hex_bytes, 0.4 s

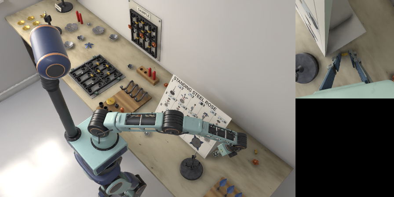R 395 1436 703, -12 96 25, 91 0 43, 33. Base. Camera 1468, 0 80 60, 100 0 0

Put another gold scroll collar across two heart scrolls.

80180180580D7E7803FDE800800800
